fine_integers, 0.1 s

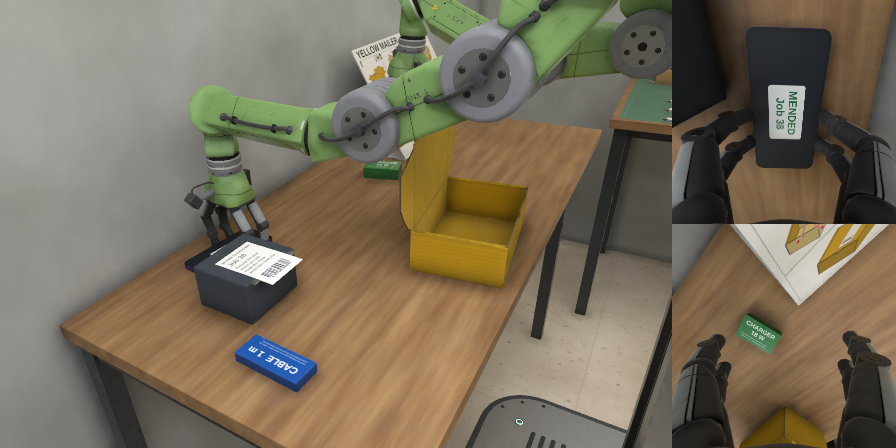R 530 -292 136, 9 0 -100, -65 -76 -5, 126, tips 18 -74 147, 18 74 147, -18 74 147, -18 -74 147. L 642 193 15, 0 0 -100, 99 -10 0, 70, tips 18 45 147, 18 -41 147, -18 -41 146, -18 45 147. Base. Camera 12 786 512, 49 -72 -48, -84 -54 -5
53030,-29164,13584,-29203,10762,-1279,12610,1803,-7410,14701,1842,7416,14677,-1842,7411,14664,-1842,-7442,14666,64239,19269,1504,-23310,-21024,-25,6987,1843,4476,14693,1842,-4110,14658,-1842,-4109,14646,-1842,4461,14654,0,0,0

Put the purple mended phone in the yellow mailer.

53032,-29153,13583,-29201,10760,-1283,12610,1810,-7400,14705,1842,7407,14684,-1842,7383,14678,-1842,-7432,14673,64277,19247,2640,-23339,-21048,6,5488,1843,2487,14418,1842,-722,13865,-1842,-785,13845,-1842,692,13771,-17,2,0
